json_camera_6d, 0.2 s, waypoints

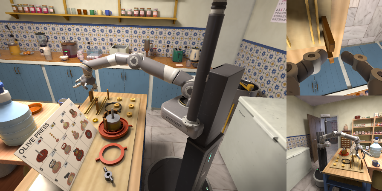R -483 -61 1300, -25 56 79, -96 -27 -11, 23, tips 0 -24 176, 30 121 161, 0 22 178, -30 124 157. Base. Camera 758, 3 -87 -49
{"arm": {"position": [-0.483, -0.061, 1.300], "rotation": [-0.154, 0.786, -0.599, -0.957, -0.270, -0.108], "gripper": 0.023, "thumb": [0.000, -0.024, 0.176], "index": [0.030, 0.121, 0.161], "middle": [0.000, 0.022, 0.178], "ring": [-0.030, 0.124, 0.157]}, "base": [0.000, 0.000, 0.000]}

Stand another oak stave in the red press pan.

{"arm": {"position": [-0.485, -0.060, 1.302], "rotation": [-0.156, 0.786, -0.598, -0.955, -0.275, -0.113], "gripper": 0.023, "thumb": [0.000, -0.024, 0.176], "index": [0.030, 0.124, 0.157], "middle": [0.000, 0.022, 0.178], "ring": [-0.030, 0.124, 0.157]}, "base": [0.000, 0.000, 0.000]}
